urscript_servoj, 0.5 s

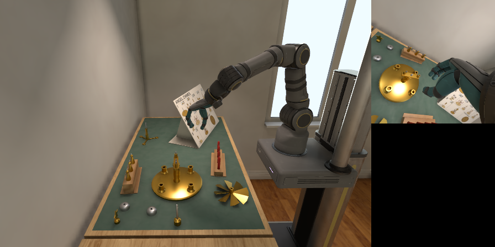R joints -11 9 20 97 -42 61 74, 494 136 1087, 1 -4 -100, 88 -47 3, 29, tips 12 19 104, 20 60 105, 5 60 106. Torso joints 543. Base. Camera 533 860 1414, 0 -92 -40, -100 0 -1
servoj([-0.1840, 0.1487, 0.3490, 1.6902, -0.7367, 1.0624, 1.2943])
rq_move(164)
set_thumb([0.012, 0.019, 0.104])
set_index([0.020, 0.060, 0.105])
set_middle([0.005, 0.060, 0.106])
set_torso([0.543])
set_base([0.000, 0.000, 0.0000])

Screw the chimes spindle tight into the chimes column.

servoj([-0.1864, 0.1522, 0.3459, 1.7031, -0.7437, 1.0504, 1.3061])
rq_move(163)
set_middle([0.005, 0.060, 0.105])
set_torso([0.492])
set_base([0.000, 0.000, -0.0003])
